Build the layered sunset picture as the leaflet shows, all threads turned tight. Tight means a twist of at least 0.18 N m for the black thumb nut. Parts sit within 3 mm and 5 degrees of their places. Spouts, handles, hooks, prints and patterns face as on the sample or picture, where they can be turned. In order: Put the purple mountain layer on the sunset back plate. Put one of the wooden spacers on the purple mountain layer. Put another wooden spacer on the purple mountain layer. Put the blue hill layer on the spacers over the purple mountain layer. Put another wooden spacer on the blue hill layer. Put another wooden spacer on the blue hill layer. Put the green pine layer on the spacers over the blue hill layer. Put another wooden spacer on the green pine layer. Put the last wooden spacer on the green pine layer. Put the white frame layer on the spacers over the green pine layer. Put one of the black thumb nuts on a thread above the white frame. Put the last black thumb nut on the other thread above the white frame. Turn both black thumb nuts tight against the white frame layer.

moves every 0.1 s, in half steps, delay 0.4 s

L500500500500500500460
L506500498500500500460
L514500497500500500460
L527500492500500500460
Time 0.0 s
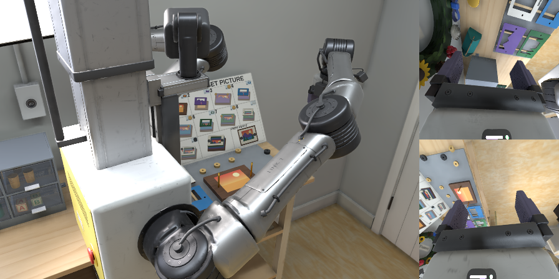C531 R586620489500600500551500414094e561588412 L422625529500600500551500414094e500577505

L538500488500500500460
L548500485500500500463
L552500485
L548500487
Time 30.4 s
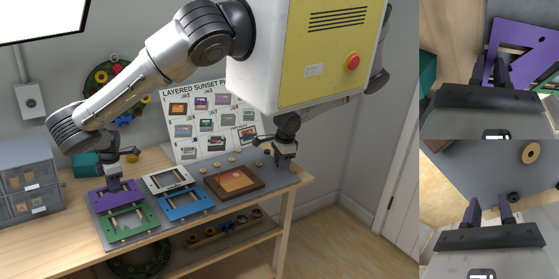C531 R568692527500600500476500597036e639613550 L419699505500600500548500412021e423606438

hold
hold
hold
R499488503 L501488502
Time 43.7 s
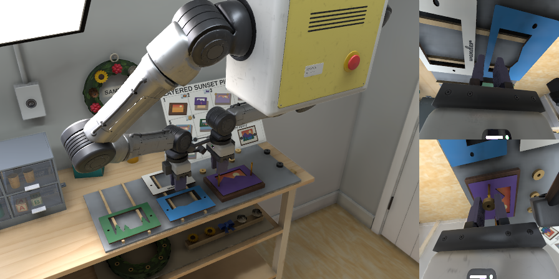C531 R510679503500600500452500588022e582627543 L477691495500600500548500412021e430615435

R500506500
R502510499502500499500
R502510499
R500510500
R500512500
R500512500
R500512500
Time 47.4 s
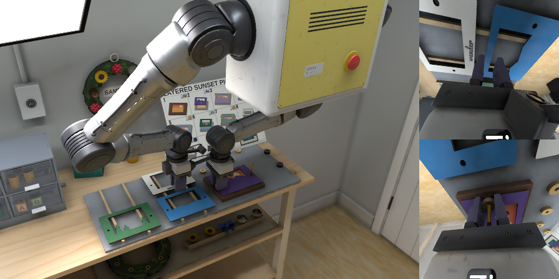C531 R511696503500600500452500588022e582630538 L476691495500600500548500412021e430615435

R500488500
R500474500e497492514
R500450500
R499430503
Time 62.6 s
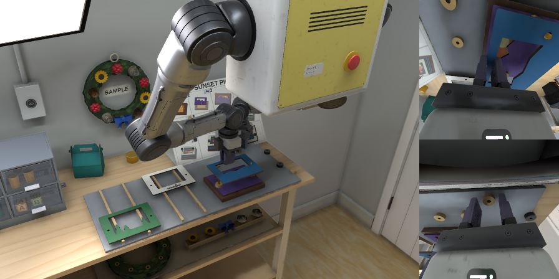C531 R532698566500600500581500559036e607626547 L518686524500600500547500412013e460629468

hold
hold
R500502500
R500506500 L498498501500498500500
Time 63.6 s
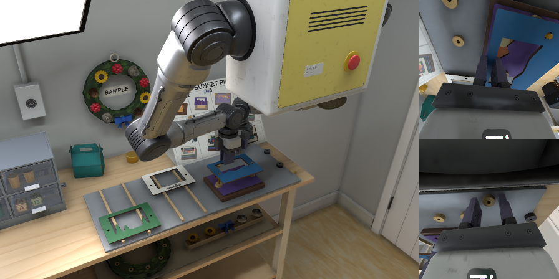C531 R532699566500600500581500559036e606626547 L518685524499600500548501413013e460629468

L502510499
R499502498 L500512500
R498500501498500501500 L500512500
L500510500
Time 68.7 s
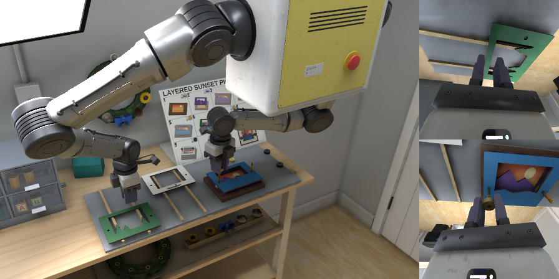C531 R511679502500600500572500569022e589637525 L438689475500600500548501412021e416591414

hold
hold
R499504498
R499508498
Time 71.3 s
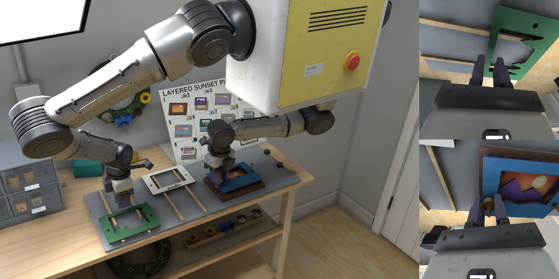C531 R511690502500600500572500570022e589638522 L435691473499600500548501412021e416591414

hold
hold
R500502500499500498514
hold
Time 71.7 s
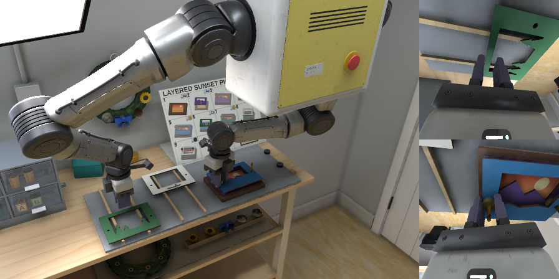C531 R510692502500600500572500570022e589638522 L435691473499600500548501412021e416591414

hold
hold
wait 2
R500492500e499496509
R500480500
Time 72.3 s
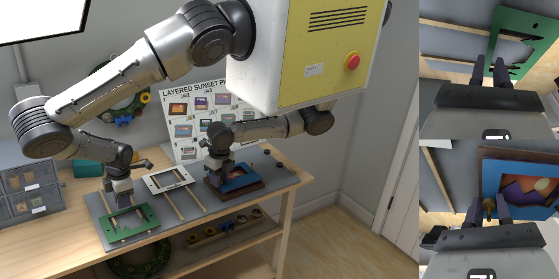C531 R511692502501600499572500570034e589638522 L435691473499600500548501412021e416591414

R499462503
R500442500
R500438513
R500452534
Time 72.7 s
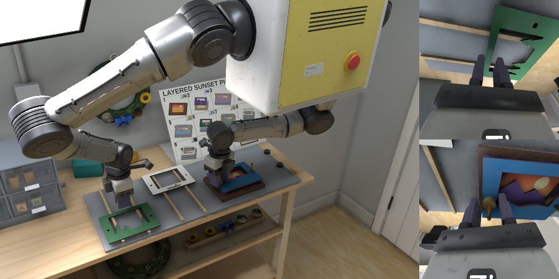C531 R511691502501600500572500570036e589638523 L435691473499600500548501412021e416591414

R499472562500500500500
R498490588
R498506605
R497520610e508476550
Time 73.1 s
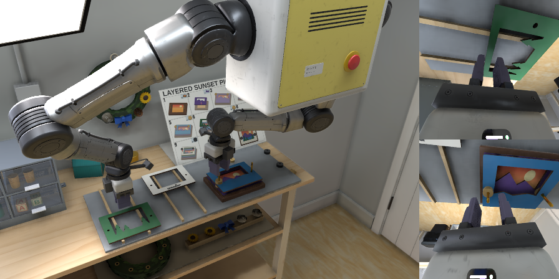C531 R511679506501600500572500570036e589636527 L435691473499600500548501412021e416591414

R498540601e505480543
R499562584501502502500e500488523
R499564556
R500546528
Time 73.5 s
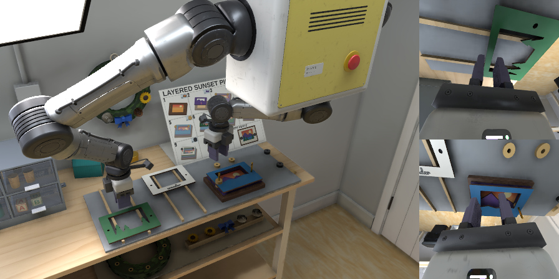C531 R510678524501600499572500570036e590633534 L435691473499600500548501412021e416591414

R498526507
R502512499
hold
R500500500
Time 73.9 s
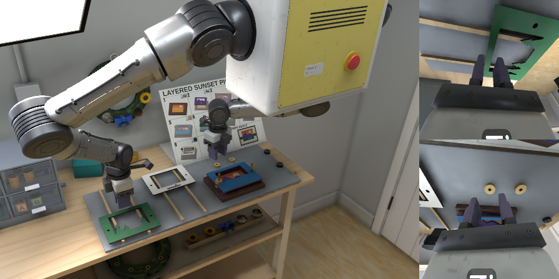C531 R510690540500600499572500569036e590630540 L435691473499600500548501412021e416591413

hold
hold
hold
hold
R500506500 L500508500499500498500
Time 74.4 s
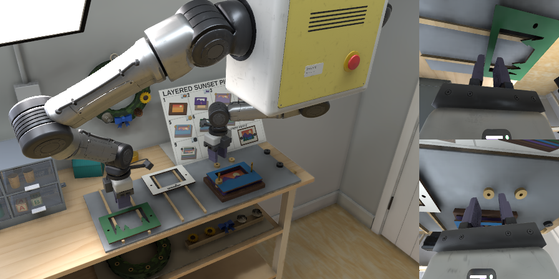C531 R510693540500600499572500569036e590631539 L435691473499600500548501412021e416591414

R500514500 L500516500
R500524500502498499500 L500524500
R500528500 L499528498500498500500
R499528498 L499528498
R499524498 L502524499
R500518500 L500518500
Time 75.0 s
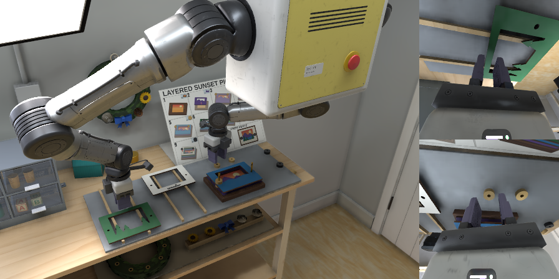C531 R510694540500600500572500569036e590631539 L435693473500600500548500412021e417592414

R500512500 L500512500
R500506500 L500506500
L500502500
hold
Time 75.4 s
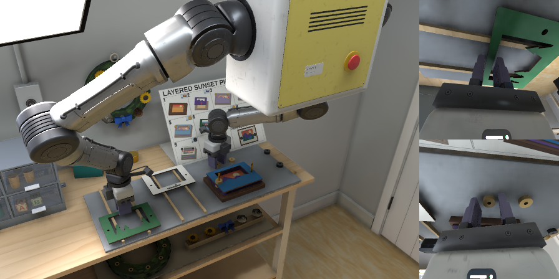C531 R510700540500600500572500570036e588632537 L435699473500600500548500413021e419596416

hold
R500500500500500500464 L500500500500500500479
hold
hold
hold
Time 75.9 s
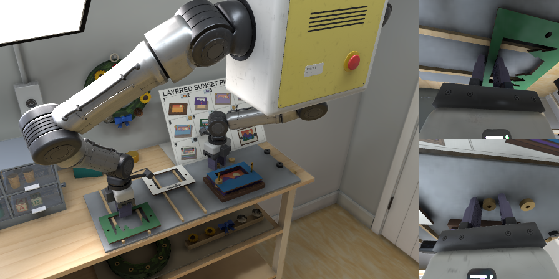C531 R510702540500600500572500570036e588632536 L435700473500600500548500413021e419597416

hold
hold
hold
hold
hold
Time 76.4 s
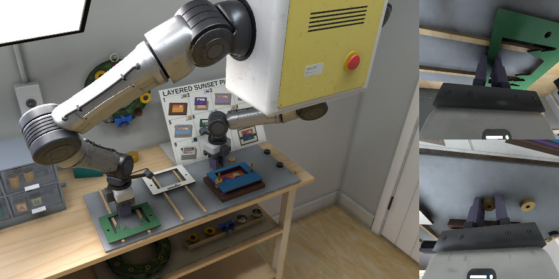C531 R510702540500600500572500570023e588632536 L435700473500600500548500412013e419597416

hold
R500490500 L500488500
R504476499 L503474503
R514458491 L517454513
R527442482 L536436523
R547430466 L558430536
R566428453e571498508 L573436548
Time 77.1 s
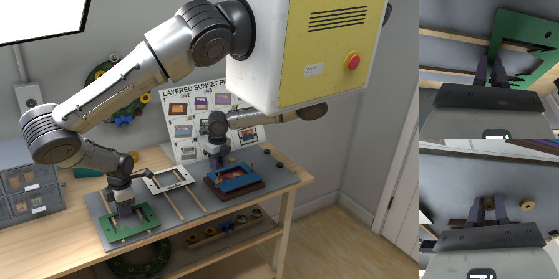C531 R510701540500600500572500570023e588632537 L435699473500600500548500413013e419596416

R578442446e577498502 L584456556
R580460445e576498492 L587476558
R576478445e571498485 L586490556
R569492449500502500500 L586498556500502500500
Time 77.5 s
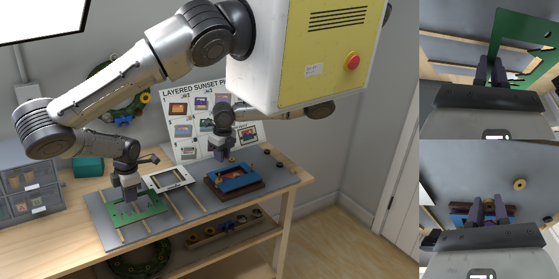C531 R515689536500600500572500570023e596632538 L442687477500600500548500413013e417593416

R550500463 L586500556
R530502478 L586502556
R512500491 L579500554e539544567
L571500549
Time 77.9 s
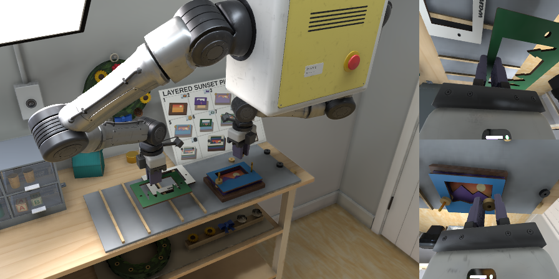C531 R532679524500600501572500570023e613631537 L460680490500600500548500413013e420602426

R500500500 L554498536
L535500521
L514500510
L503500503
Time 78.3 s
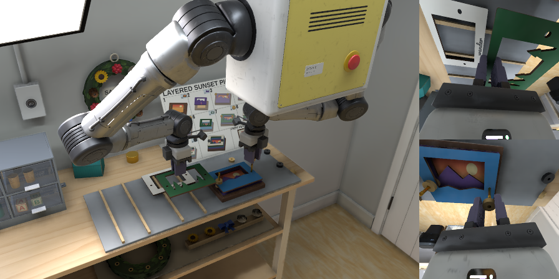C531 R540679518500600501572500569023e620631535 L479680502500600500548500412013e429613440

hold
hold
hold
R500502500
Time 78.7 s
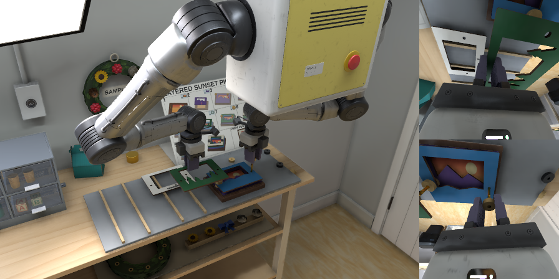C531 R540679518500600501572500569023e620631535 L487680507500600500548500412013e434617447

R500506500497500499500
R500508500
R500510500
R500512500
R500512500
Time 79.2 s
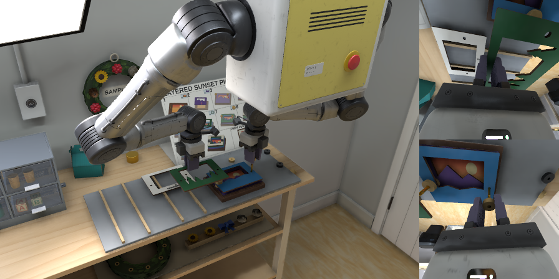C531 R540679518500600501572500569023e620631535 L487680507500600500548500412013e434617447

R500510500
R500510500
R500512500
R500512500
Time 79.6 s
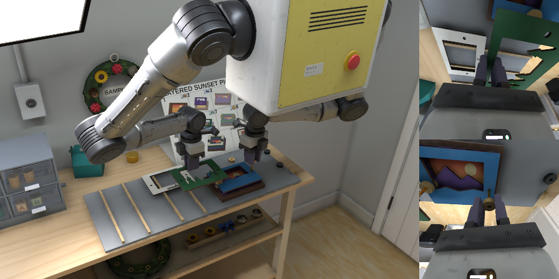C531 R540682518500600499572500569023e620631534 L487680507500600500548500412013e434617447

R500510500
R500510500
R500512500
R500512500
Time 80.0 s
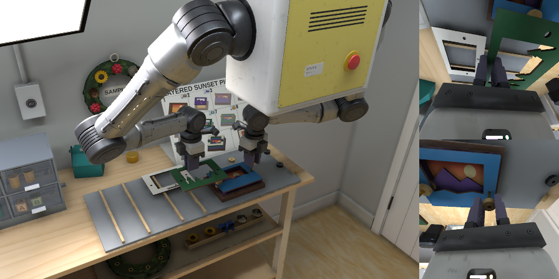C531 R540684519500600499572500569023e620631534 L487680507500600500548500412013e434617447

R500510500
R500510500
R500512500
R500512500
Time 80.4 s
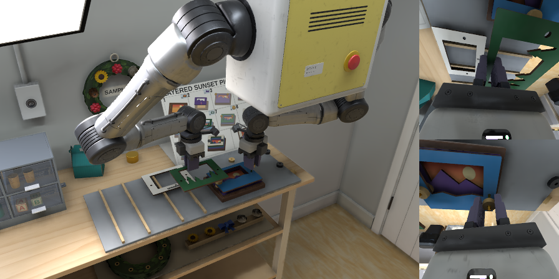C531 R540687519500600499572500569023e619632533 L487680507500600500548500412013e434617447

R500510500
R500510500
R500510500
R499510498
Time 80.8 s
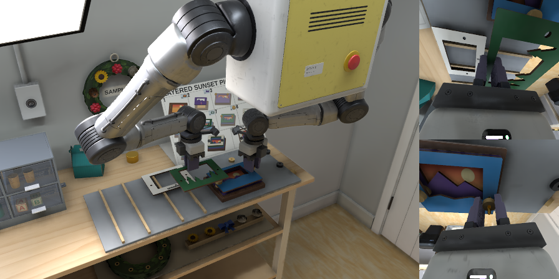C531 R540689519500600499572500569023e619632532 L487680507500600500548500412013e434617447

R499508498
R500504500
hold
hold
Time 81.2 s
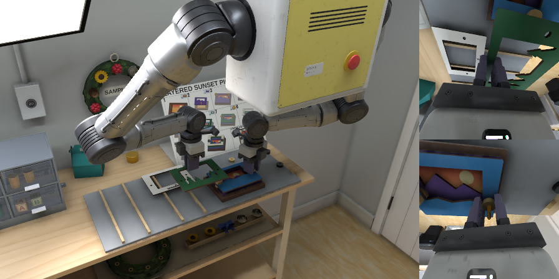C531 R540691519500600500572500569023e619632532 L487680507500600500548500412013e434617447

R500500500500500500513
hold
hold
hold
hold
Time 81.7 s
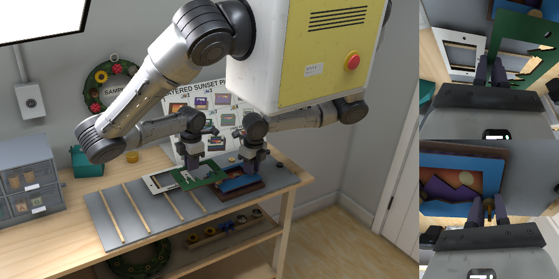C531 R540692518500600499572500569023e619632532 L487680507500600500548500412013e434617447

hold
R500494500 L505500502
R500482500 L515500507
R503460503501502502500 L535500519
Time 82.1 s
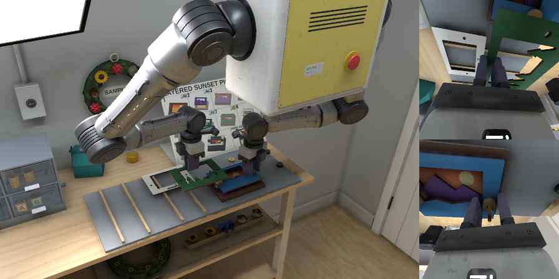C531 R540692518500600499572500569036e619632532 L487680507500600500548500412013e434617447

R508436504499508503500e516488515 L554500531
R524430508494526507500e539484509 L572500540
R542442517490550512500e572480493 L582498544
R560462519483568517500 L584500544
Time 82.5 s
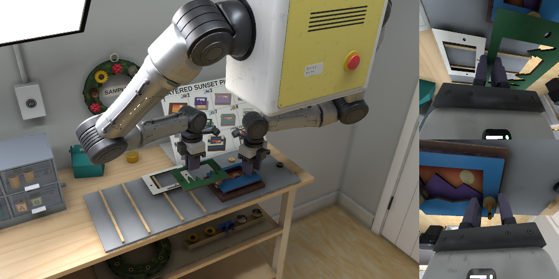C531 R540690518500600499572500569036e619632532 L489680508500600500548500412013e435618448

R568482524477580519500 L580500543
R574496526472586517500 L564500534
R575500526469586515500 L542500523
R573500524464584513500 L521500511
